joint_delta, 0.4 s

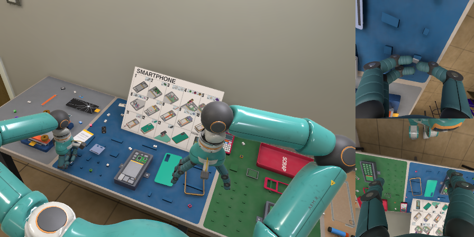R joints 149 68 -67 125 137 -98 6, 287 -103 279, 0 0 -100, 0 100 0, 126, tips 0 -75 146, 12 74 147, -12 74 147. L joints 110 97 -95 105 99 -73 30, 473 415 1, -1 1 -100, -100 -1 1, 3, tips 0 11 129, 12 -12 130, -12 -6 130. Torso joints 377. Base. Camera -171 -46 881, 76 5 -65, 14 -99 9

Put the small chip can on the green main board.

L501503501501501497499497t500497499i500502499m500500499 B500500500
